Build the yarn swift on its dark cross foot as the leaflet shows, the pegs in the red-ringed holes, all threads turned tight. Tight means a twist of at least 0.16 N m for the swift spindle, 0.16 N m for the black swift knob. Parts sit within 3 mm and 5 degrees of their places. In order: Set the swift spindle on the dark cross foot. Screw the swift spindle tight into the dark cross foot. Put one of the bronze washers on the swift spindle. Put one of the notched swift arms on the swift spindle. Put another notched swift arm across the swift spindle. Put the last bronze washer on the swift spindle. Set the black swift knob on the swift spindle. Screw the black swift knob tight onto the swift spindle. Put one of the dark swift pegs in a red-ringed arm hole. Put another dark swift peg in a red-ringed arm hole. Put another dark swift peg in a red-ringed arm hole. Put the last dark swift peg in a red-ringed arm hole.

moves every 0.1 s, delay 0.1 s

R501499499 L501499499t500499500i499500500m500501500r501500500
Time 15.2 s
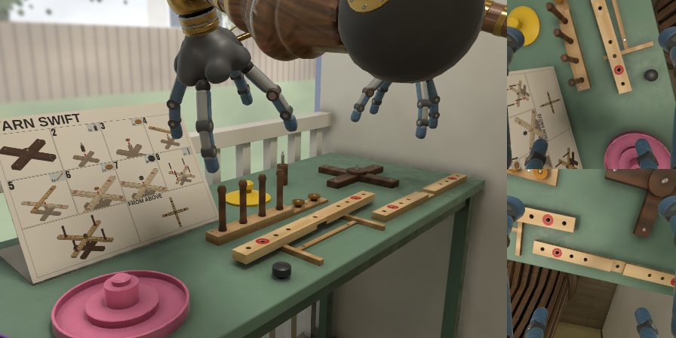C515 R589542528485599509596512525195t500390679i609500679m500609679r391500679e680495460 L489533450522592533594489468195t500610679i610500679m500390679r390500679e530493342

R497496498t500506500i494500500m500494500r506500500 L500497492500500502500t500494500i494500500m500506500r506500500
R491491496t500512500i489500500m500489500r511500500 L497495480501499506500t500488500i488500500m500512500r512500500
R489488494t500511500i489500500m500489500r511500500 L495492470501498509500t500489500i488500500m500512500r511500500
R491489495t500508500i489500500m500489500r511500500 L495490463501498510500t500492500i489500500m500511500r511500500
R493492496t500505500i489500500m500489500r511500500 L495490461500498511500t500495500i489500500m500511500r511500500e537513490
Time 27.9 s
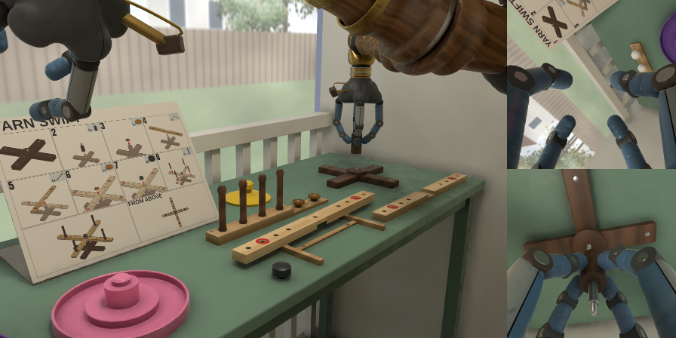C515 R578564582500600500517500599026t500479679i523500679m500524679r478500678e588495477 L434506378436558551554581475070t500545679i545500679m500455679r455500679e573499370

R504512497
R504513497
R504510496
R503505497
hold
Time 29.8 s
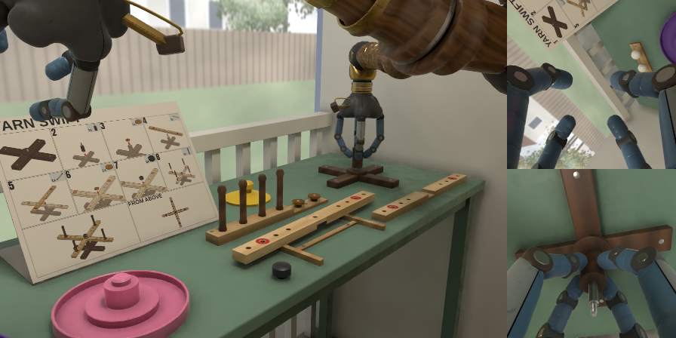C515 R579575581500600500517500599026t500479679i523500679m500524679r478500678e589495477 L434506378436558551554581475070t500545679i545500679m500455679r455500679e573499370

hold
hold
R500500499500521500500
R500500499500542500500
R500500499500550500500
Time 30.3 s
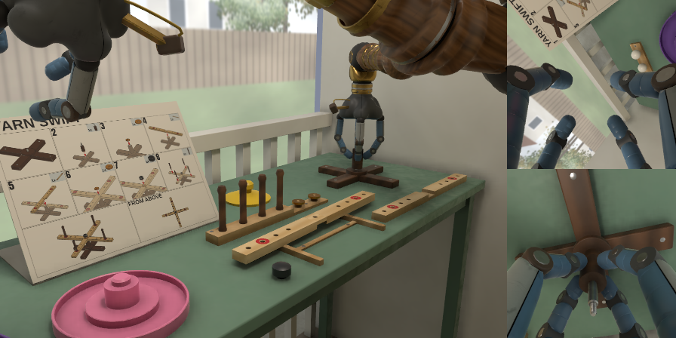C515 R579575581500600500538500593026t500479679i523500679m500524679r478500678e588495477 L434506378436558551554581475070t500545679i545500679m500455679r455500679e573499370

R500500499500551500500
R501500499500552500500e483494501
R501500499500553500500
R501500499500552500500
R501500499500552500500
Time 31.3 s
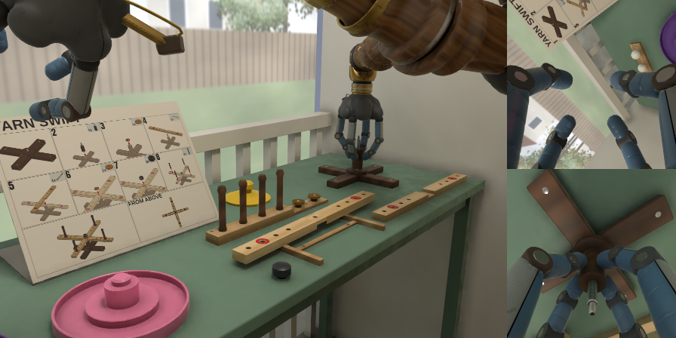C515 R579576581499600501571501429026t500478679i523499679m500523679r478500678e569487478 L434506378436558551554581475070t500545679i545500679m500455679r455500679e573500370

R501500498499554500500
R501500498499543499500
R501500497500522499500
hold
hold
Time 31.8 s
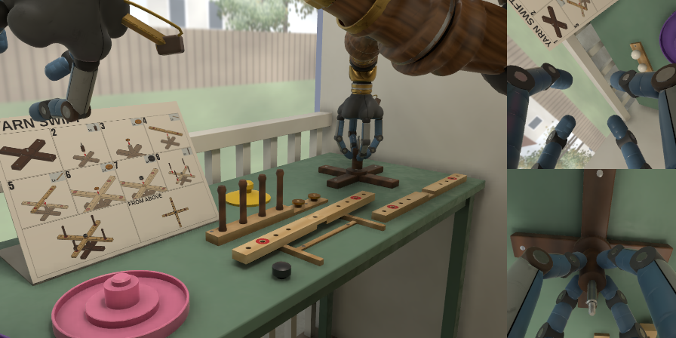C515 R579576581500600501506501400026t500478679i523499679m500523679r478499678e562482480 L434506378436558551554581475070t500545679i545500679m500455679r455500679e573500370

Rt500511495i486502493m500486493r513500494
Rt500504498i494501498m500495498r505500498
Rt500499500i501500500m500501500r499500500
Ri501500500
R501500498t500499500i502500500m500502500r498500500
Rt500499499i502500499m500503500r498501499
Rt500495499i505501500m500505500r495501500
Rt500492499i507501500m500507500r492501500
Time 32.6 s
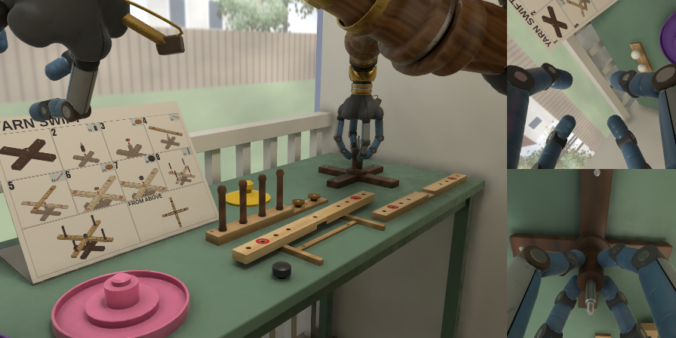C515 R579576581500600501507501400032t500474680i526498679m500526679r475499678e562482480 L434506378436558551554581475070t500545679i545500679m500455679r455500679e573500370

Rt500493499i505501500r494500500
Rt500497500
R500499499500497500500r499500500
R500499499500479500500t500501500
R501499499500459500500
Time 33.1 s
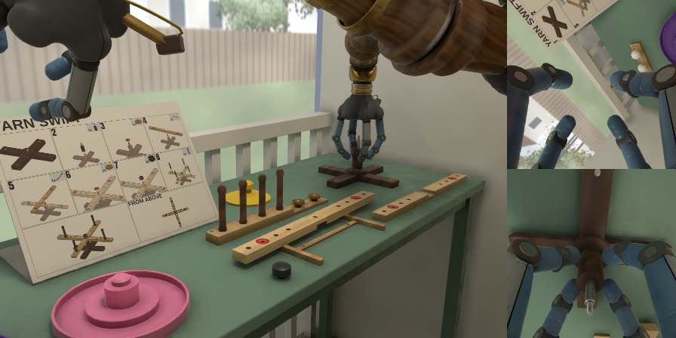C515 R579576581500600500513500401046t500467679i532500679m500532679r468500678e564483480 L434506378436558551554581475070t500545679i545500679m500455679r455500679e573500370

R501499499500449500500
R501499499500446500500
R500499499500446501500
R500499499500446501500
R500499499500447501500
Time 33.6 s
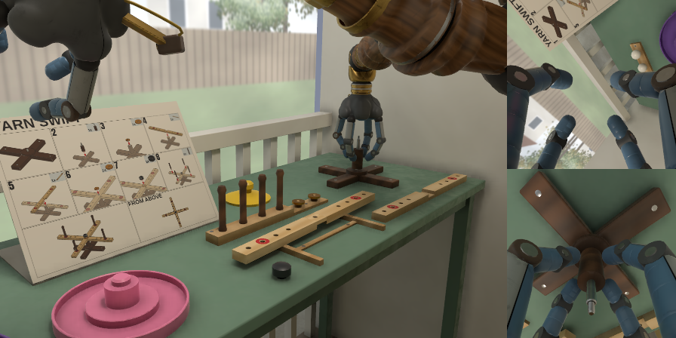C515 R579576581500600500590500456045t500467679i532500679m500532679r468500678e575490478 L434506378436558551554581475070t500545679i545500679m500455679r455500679e573500370

R501499499501449501500
R501499499501449501500
R500499499500449500500
R501499499500449500500e510502503
R501499500500449501500
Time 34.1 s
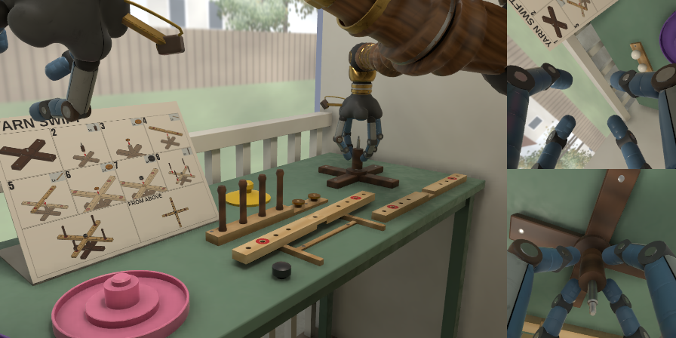C515 R579576581501600500586499551045t500467679i532500679m500532679r468500678e584494477 L434506378436558551554581475070t500545679i545500679m500455679r455500679e573500370

R500499499500449501500
R501499499500449500500
R500498499501450500500
R500499499500451500500
R500499499500451500500
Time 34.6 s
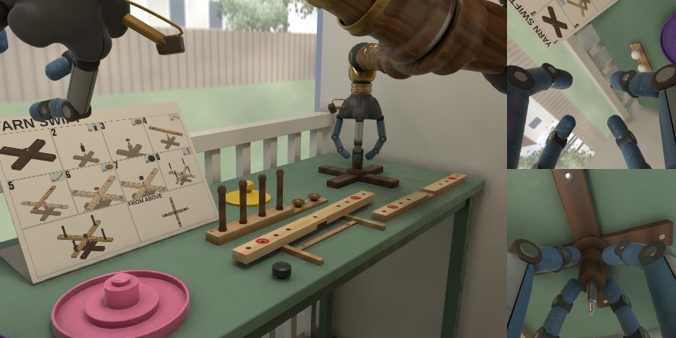C515 R580576581500600500506500600045t500467679i532500679m500532679r468500678e591495477 L434506378436558551554581475070t500545679i545500679m500455679r455500679e573499370

R500499499500451501500
R501499499500451500500
R501499499500451500500
R500499499500452500500
R500499499501452500500
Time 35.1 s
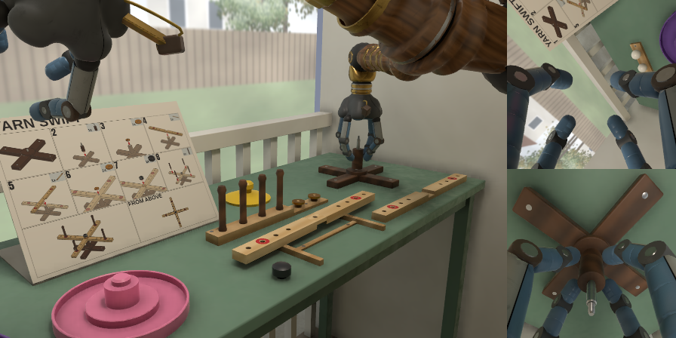C515 R580576581500600500423500564045t500467679i532500679m500532679r468500678e596496478 L434506378436558551554581475070t500545679i545500679m500455679r455500679e573499370

R500498499501451500500
R501498499500451500500
R500499499500451500500e502500502
R500499498500451500500
R500499498500452500500
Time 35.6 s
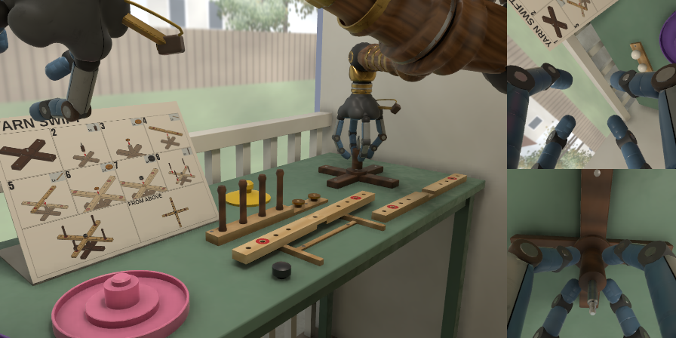C515 R579576581500600500403500476045t500467679i532500679m500532679r468500678e598497479 L434506378436558551554581475070t500545679i545500679m500455679r455500679e573500370

R501499499500452500500
R500499499501451500500
R500498499501456500500
R501498499500474500500
hold
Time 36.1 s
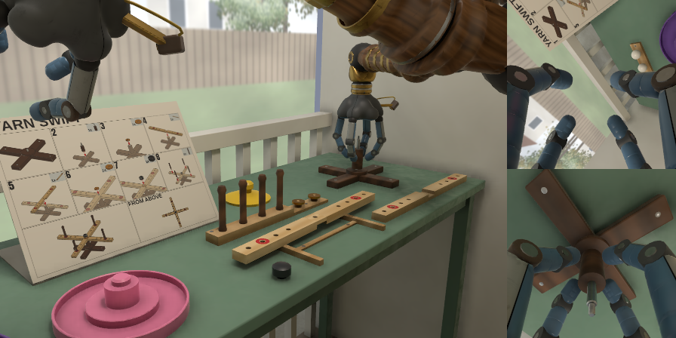C515 R579576581500600500455500411045t500467679i532500679m500532679r468500678e601497479 L434506378436558551554581475070t500545679i545500679m500455679r455500679e573500370

hold
Rm500499500
Rt500505500i495500500m500495500r504500501
hold
Rt500505500m500495500r505500500
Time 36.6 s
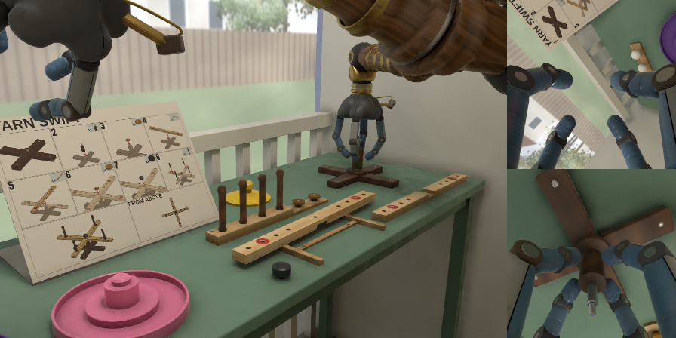C515 R580576581500600500457500410038t500471679i529500679m500529679r471500679e601497479 L434506378436558551554581475070t500545679i545500679m500455679r455500679e573500370

Rt500505500i495500500m500495500r506500500
Rt500505500i495500500m500495500r506500500
Rt500505500i495500500m500494500r506500500
Rt500505500i495500500m500500499r503500499
Rt500503498i495500497m500494497r506500497
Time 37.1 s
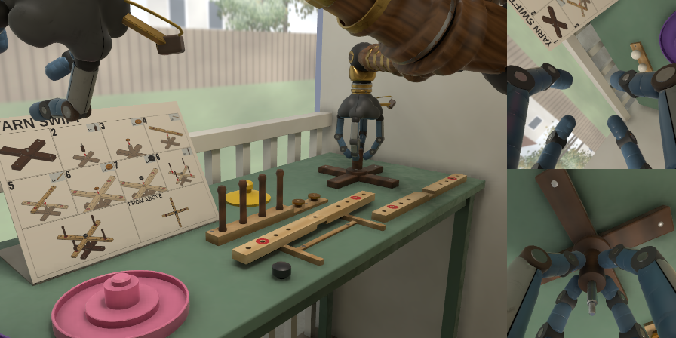C515 R579575581500600500457500410029t500477680i524500680m500525680r476500680e601497479 L434506378436558551554581475070t500545679i545500679m500455679r455500679e573500370

Rt500507495i488500493m500487493r513501493
Rt500511493i483500490m500480490r519500490
R500499498500513500500i483500491
R500498499500533500500
R500498499500545500500i483502491
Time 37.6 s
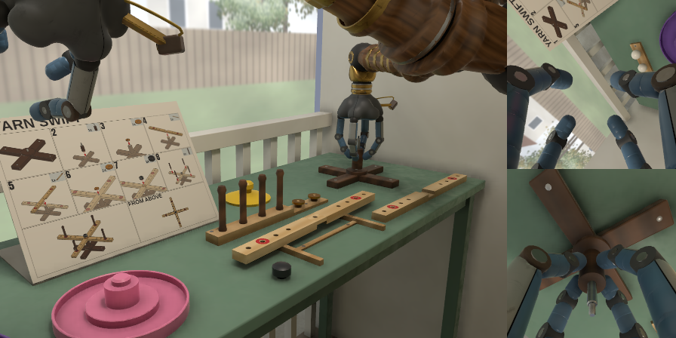C515 R579576581500600500437500422026t500478678i523499678m501524679r478500679e601497479 L434506378436558551554581475070t500545679i545500679m500455679r455500679e573500370

R500498499500548500500m499482491
R500498499500549500500
R500498499500549500500
R500498499500549500500e490498499
R500498499500549500500
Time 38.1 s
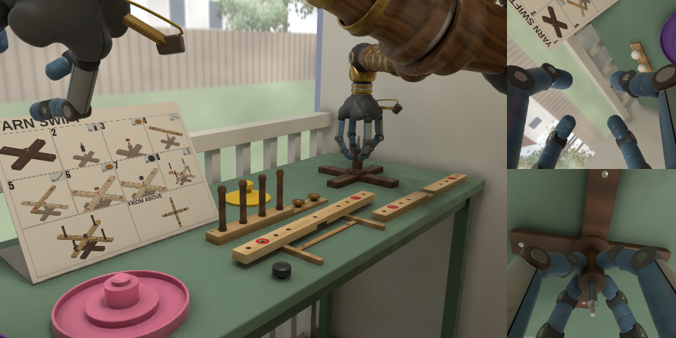C515 R580576581500600500400500504026t500478678i523499678m501524679r478500679e597497479 L434506378436558551554581475070t500545679i545500679m500455679r455500679e573500370

R500498499500549500500
R500498499500549500500
R500498499500549500500
R500498499500549500500
R499498499500549500500
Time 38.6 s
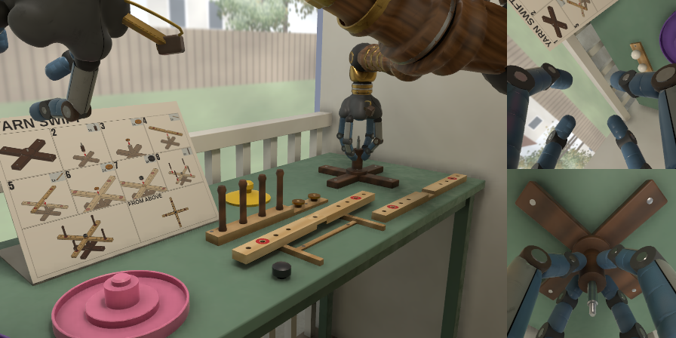C515 R580576581500600500444500583026t500478678i523499678m501523679r478500679e594496478 L434506378436558551554581475070t500545679i545500679m500455679r455500679e573500370

R500498500500549500500
R500498500500549500500e487496501
R500498499500549500500
R500498499500550500500i483504491m498483491
R500498500500551500500
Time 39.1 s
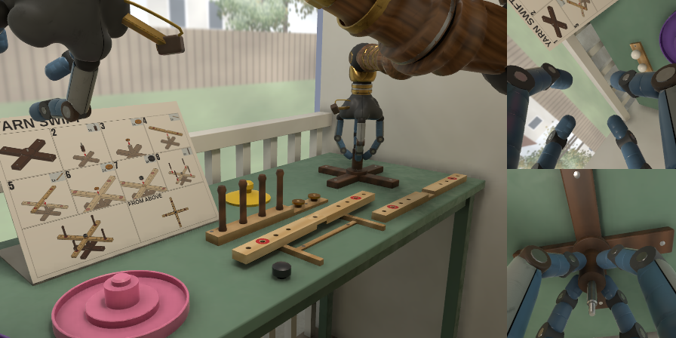C515 R579576581500600500535500594026t500477678i523499678m501523679r478499679e588495478 L434506378436558551554581475070t500545679i545500679m500455679r455500679e573500370

R500498500500551500500
R500498499500551500500
R500498499500551500500e483494500
R501498499500551500500
R500498499500551500500
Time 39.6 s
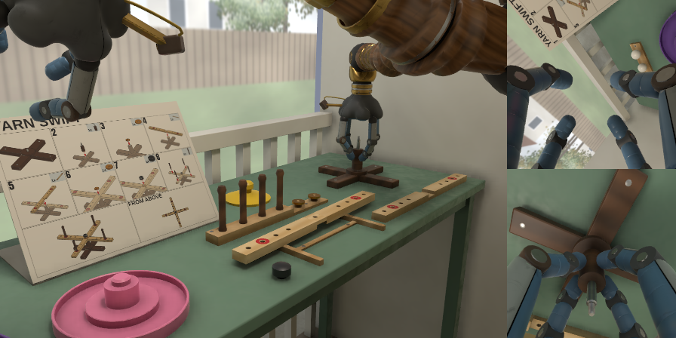C515 R579576581499600500597501524026t500477678i523499678m500523679r477499679e581492478 L434506378436558551554581475070t500545679i545500679m500455679r455500679e573500370

R500498499500551499500
R501498499500552499500
R501498499500553500500
R501498499500554500500
R500498499500554500500e477485505
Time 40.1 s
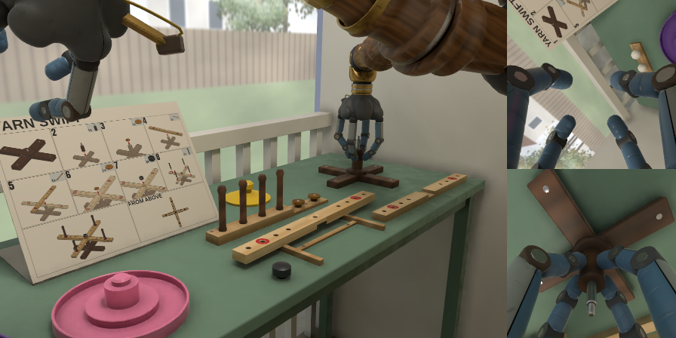C515 R579576581499600500572501431026t500478678i523499678m500523679r477499679e571488479 L434506378436558551554581475070t500545679i545500679m500455679r455500679e573500370

R500498499500554499500
R500498499500552499500
R500498499500535500500
R500498498500514500500
hold
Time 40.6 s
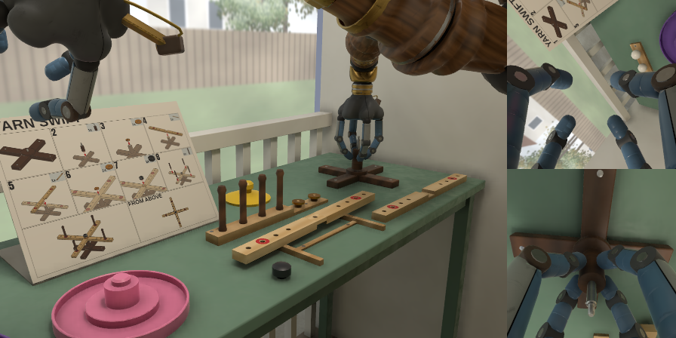C515 R579576581499600500506500400026t500478678i523499678m500523679r477499679e563482481 L434506378436558551554581475070t500545679i545500679m500455679r455500679e573499370

hold
Rt500509495i486502492m499485492r515500492
Rt500504498i494501497m500494497r507500497
Rt500499500i501500500m500501500r499500500
Rt500499500m500501500
Rt500499500i501500500m500502500r498500500
Rt500498500i502500500m500502500r498500500
Rt500496500i504500500m500504500r495500500
Rt500493500i507501500m500506500r493501500
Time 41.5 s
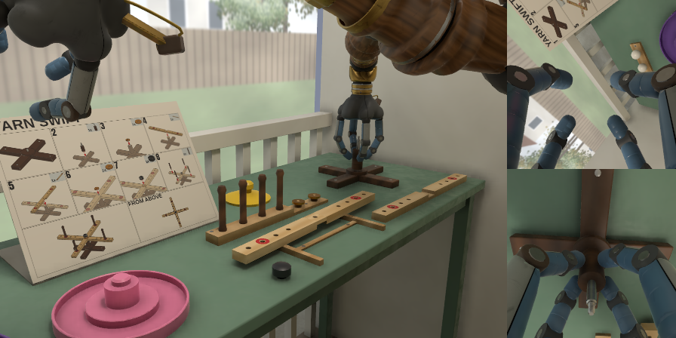C515 R579576581499600500507500400033t500474679i526499679m500526679r474499679e563482481 L434506378436558551554581475070t500545679i545500679m500455679r455500679e573499370

R501499499i505501500
Rt500497500
R501499499500498500500
R500499499500481500500
R500499499501460500500
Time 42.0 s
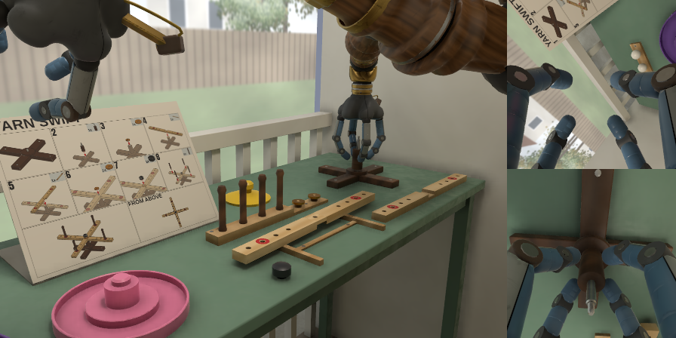C515 R579576581499600500512500401044t500468679i532500679m500532679r468500679e564483480 L434506378436558551554581475070t500545679i545500679m500455679r455500679e573499370

R500499499501449500500
R501499499500446500500
R501499499500446500500
R501500499500447501500
R501499499500448501500
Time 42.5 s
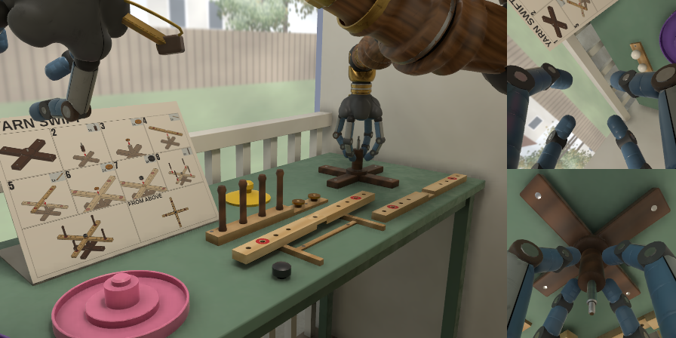C515 R579576581500600500589500454044t500468679i532500679m500532679r468500679e575490478 L434506378436558551554581475070t500545679i545500679m500455679r455500679e573499370

R500499499501448501500
R500499499501449501500
R501499498500449500500
R501499499500449500500
R500499499500449501500
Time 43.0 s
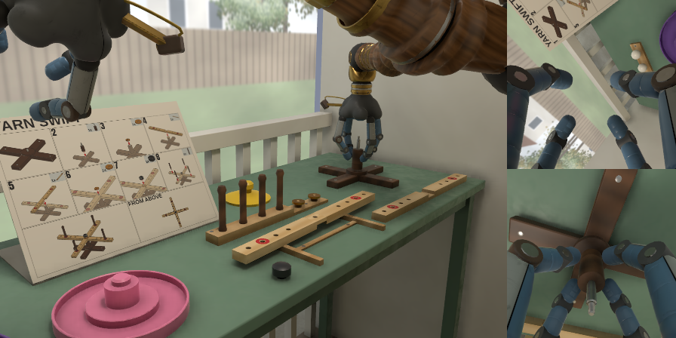C515 R580576581500600500587500549044t500468679i532500679m500532679r468500679e585494477 L434506378436558551554581475070t500545679i545500679m500455679r455500679e573499370

R500499499500449501500e508502502
R500499499500449500500
R500499499500450500500
R501499499500451500500
R501499499501451500500
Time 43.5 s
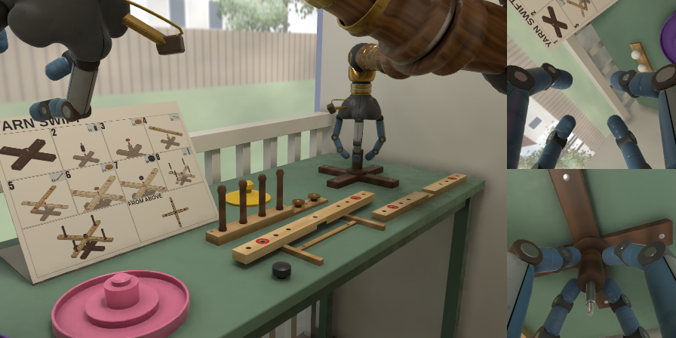C515 R579576581500600500508500600044t500468679i532500679m500532679r468500679e590495478 L434506378436558551554581475070t500545679i545500679m500455679r455500679e573500370

R500499499501451501500
R501499499500451500500
R501498499500451500500
R500498499500451500500
R500499498500452500500
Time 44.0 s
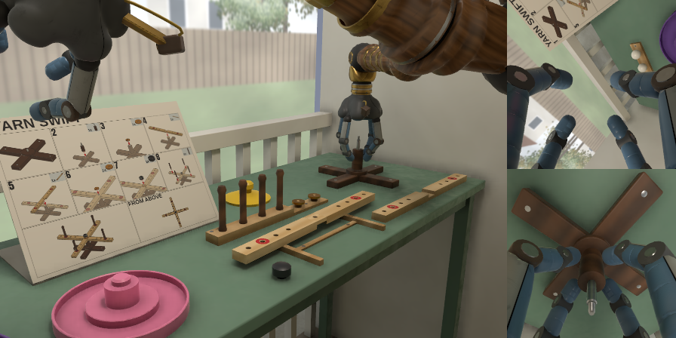C515 R580576581500600500424500565044t500468679i532500679m500532679r468500679e596496478 L434506378436558551554581475070t500545679i545500679m500455679r455500679e573500370

R500499498500452500500
R500499499501451500500
R500499499501451500500
R501499498500451500500
R501499499500451500500e502500502
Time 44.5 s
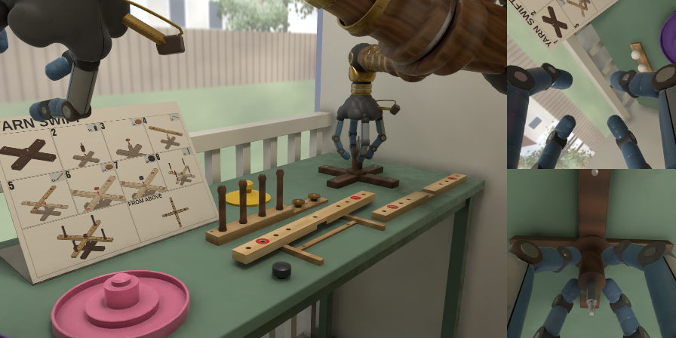C515 R579576581500600500403500478044t500468679i532500679m500532679r468500679e599497479 L434506378436558551554581475070t500545679i545500679m500455679r455500679e573500370

R500499499500452500500
R499498499500452500500
R500498498501455500500
R501499498501472500500
R501499499500490500500
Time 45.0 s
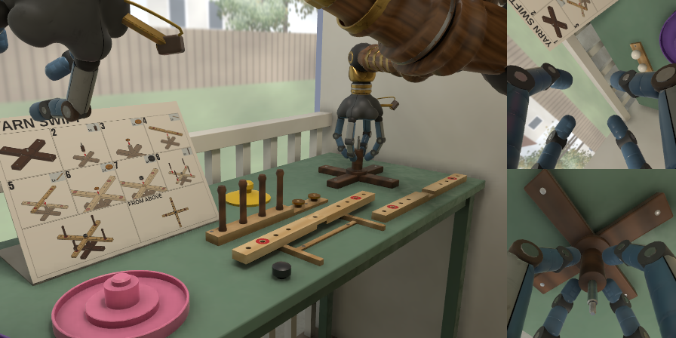C515 R579576581500600500454500411044t500468679i532500679m500532679r468500679e602498479 L434506378436558551554581475070t500545679i545500679m500455679r455500679e573500370

hold
hold
Rt500503500i497500500m500497500r504500500
Rt500505500i495500500m500494500r506500500
Rt500505500i495500500r506500500
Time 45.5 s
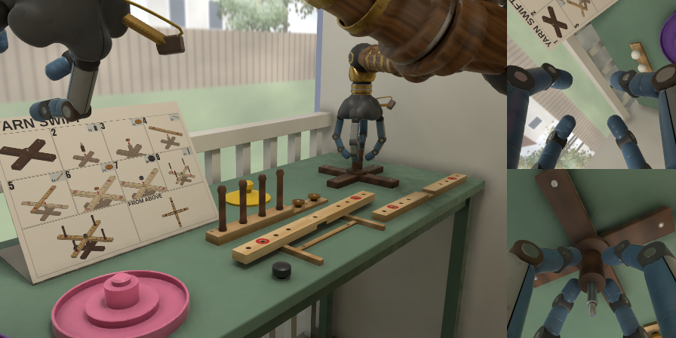C515 R580576581500600500458500409039t500471679i530500679m500529679r471500680e601497479 L434506378436558551554581475070t500545679i545500679m500455679r455500679e573500370

Rt500505500i495500500m500494500r507500499
Rt500505500i495500500m500494500r506500499
Rt500505500i495500500m500494500r506500500
Rt500505500i494500500m500499499r501500500
Rt500503498i495500497m500494496r505500497
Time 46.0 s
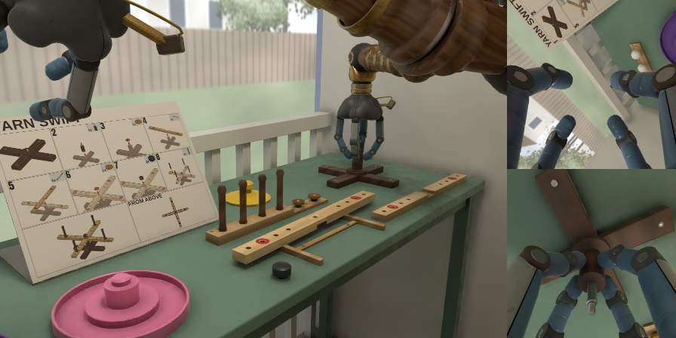C515 R579576581500600500457500410028t500477680i524500680m500525680r476500680e601497479 L434506378436558551554581475070t500545679i545500679m500455679r455500679e573500370

Rt500507496i489500494m500486493r512500493
Rt500510494i485500491m500481491r518500491
R500498498500504500500t500508496i488500494m499485493r514500493
R500498499500521500500
R500498499500539500500
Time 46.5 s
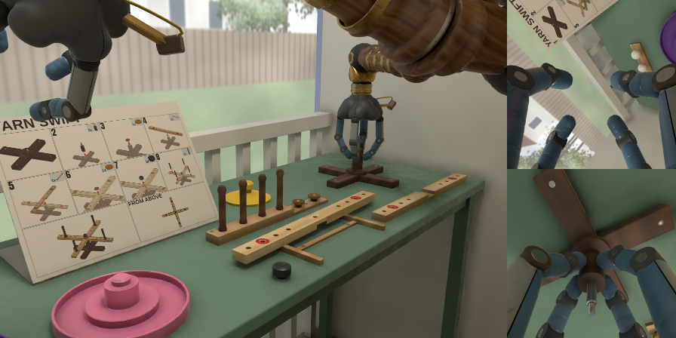C515 R579576581500600500445500416026t500477679i523500679m500523679r477500679e601497479 L434506378436558551554581475070t500545679i545500679m500455679r455500679e573500370

R500498499500547500500t500509495i486501492m499485492r515501492
R500498499500549500500t500510494i485501491m499483491r517501491
R500498499500549500500t500511493i483501490m499481490r518501490
R500498499500549500500t500511494i483501491
R500498499500549500500e490498499
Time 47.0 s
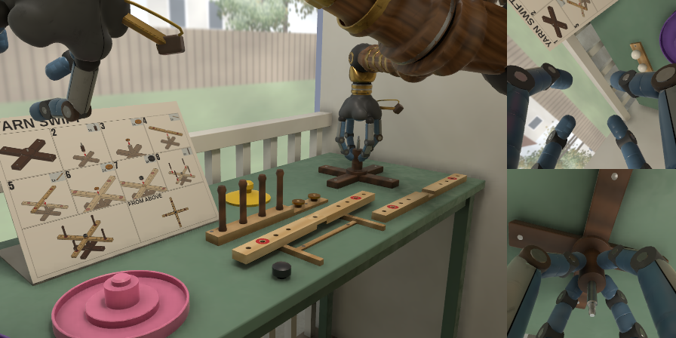C515 R579576581500600500400500493026t500477678i523500678m501523679r477500679e598497479 L434506378436558551554581475070t500545679i545500679m500455679r455500679e573500370

R500498499500549500500
R500498499500549500500
R500498499500549500500
R500498499500549500500
R500498499500549500500
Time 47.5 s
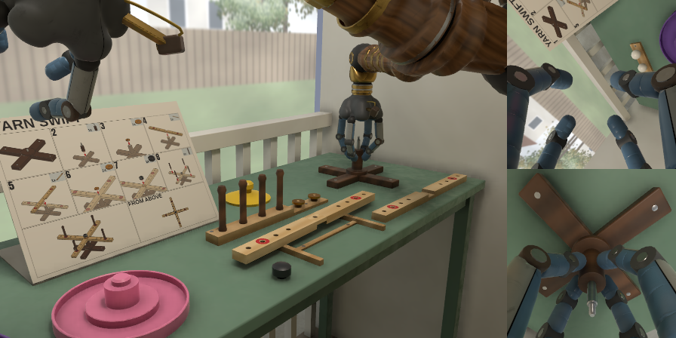C515 R580576581499600500435499576026t500477678i523499678m501523679r477500679e594497478 L434506378436558551554581475070t500545679i545500679m500455679r455500679e573500370

R500498499500549500500
R500498499500549500500
R500498499500549500500e487495501
R500498499500549500500
R500498499500550500500
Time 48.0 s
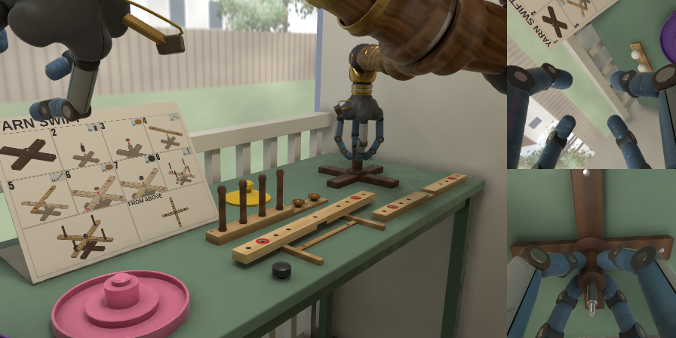C515 R579576581500600500523500597026t500477678i523499678m501523679r477500679e589495477 L434506378436558551554581475070t500545679i545500679m500455679r455500679e573499370

R500498499500551500500
R500498499500551500500
R500498499500551500500
R500498499500551501500
R500498499500551501500e482493502
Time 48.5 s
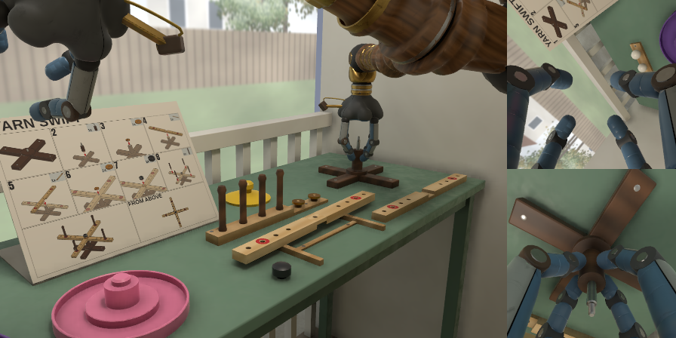C515 R579576581499600500594500535026t500477678i523499678m500523679r477500679e583493477 L434506378436558551554581475070t500545679i545500679m500455679r455500679e573499370

R500498499500552500500m498482491r518500491
R500498499500552500500
R500498499500552500500
R500498499500553500500
R500498499500554500500
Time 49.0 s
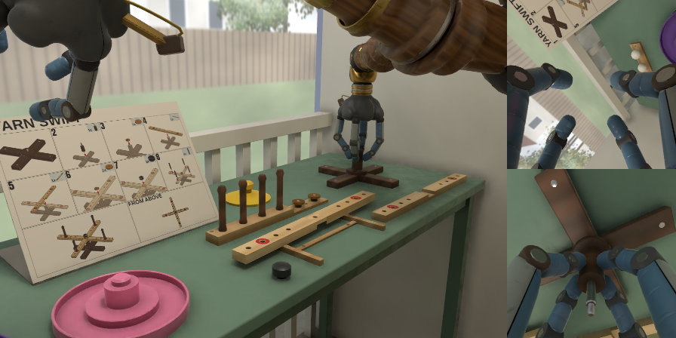C515 R579576581499600500580501440026t500477678i523500678m500523679r477499679e573489478 L434506378436558551554581475070t500545679i545500679m500455679r455500679e573499370

R500498499500554500500
R500498499500554499500
R500498499500547499500
R500498499500526500500
hold
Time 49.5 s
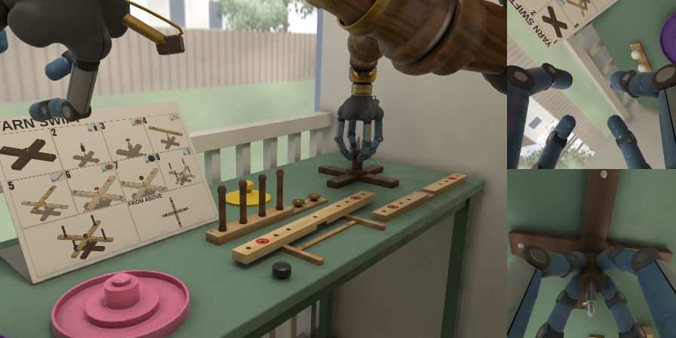C515 R579576581499600500507500400026t500477678i523500678m500523679r477499679e564483480 L434506378436558551554581475070t500545679i545500679m500455679r455500679e573499370

Ri484501492m499483492r517501491
Rt500510495i486501493m499485492r516501492
R500498499500500500500t500506497i491501496m499490495r510501495
Rt500501499i498500499m500497499r503500499
Rt500499500i501500500m500501500r499500500
Rt500499500m500501500r499500500
Rt500498500i501500500m500502500r498500500
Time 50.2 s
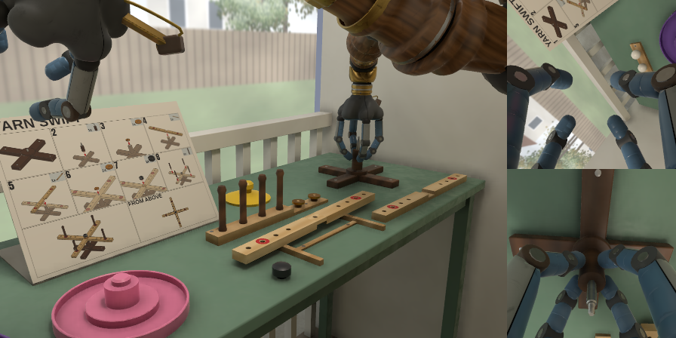C515 R579576581499600500507500400031t500475679i525500679m500525680r475499679e564482481 L434506378436558551554581475070t500545679i545500679m500455679r455500679e573499370

Rt500498499i502500499m500502499r498500499
Rt500493500i507500499m500508499r493500499
Rm500507500
Rm500505500
Ri502500501
R501499499500493500500r499501501
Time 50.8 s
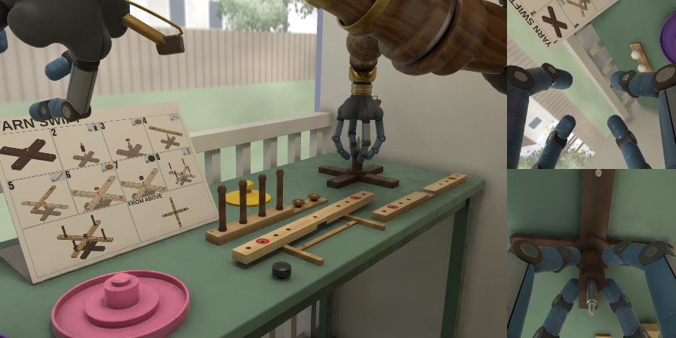C515 R579576581499600500507500400044t500468679i532500678m500532679r468499678e564482480 L434506378436558551554581475070t500545679i545500679m500455679r455500679e573499370

R501499499500473500500
R501499498501454500500
R501499498501447500500
R501499499500446500500
R501499499500446500500
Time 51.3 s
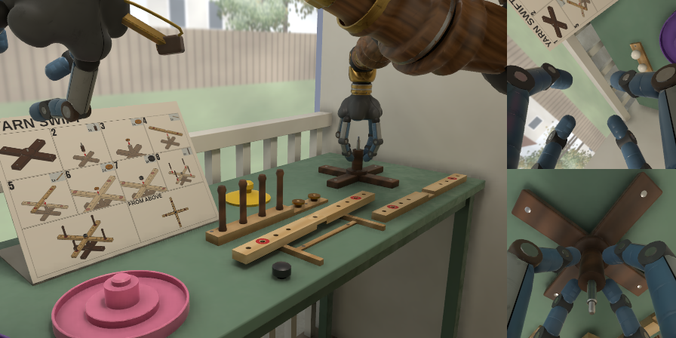C515 R579576581500600500576500436045t500468679i532500679m500532679r468500679e573488478 L434506378436558551554581475070t500545679i545500679m500455679r455500679e573499370

R500500499500447501500
R500499499500448501500e514506500
R501499499501449501500
R500499499501449500500
R501499499500449500500
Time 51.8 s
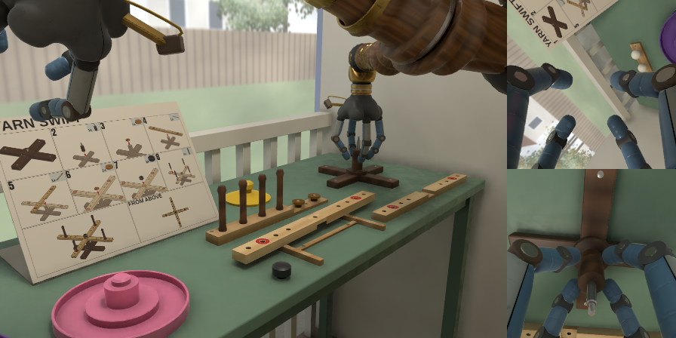C515 R579576581500600501596500530045t500468679i532500679m500532679r468500679e582493477 L434506378436558551554581475070t500545679i545500679m500455679r455500679e573499370

R500499499500449501500
R500499499500449501500
R501499499500450500500
R501499499500451500500
R500499498500451500500
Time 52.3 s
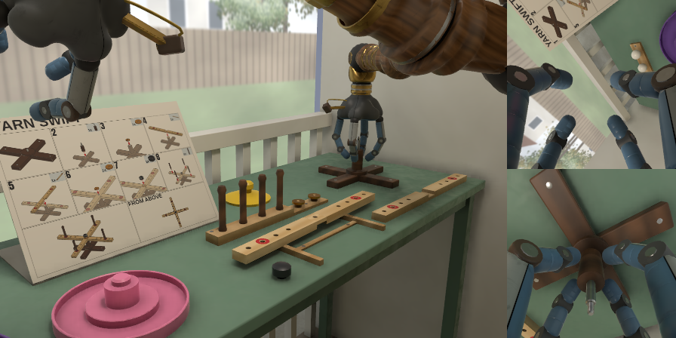C515 R579576581500600500530500595045t500468679i532500679m500532679r468500679e589495478 L434506378436558551554581475070t500545679i545500679m500455679r455500679e573499370

R500499498500451500500
R500498499500452501500
R501499499501452501500
R501499499501451500500e504501501
R500499499500451500500
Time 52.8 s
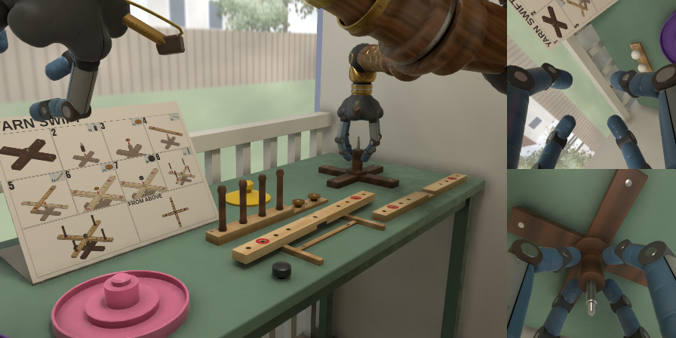C515 R580576581500600500441500581045t500468679i532500679m500532679r468500679e594496478 L434506378436558551554581475070t500545679i545500679m500455679r455500679e573499370

R499498500500451500500
R501499499501451500500
R501499498501452500500
R500499498500452500500
R500499499500451500500
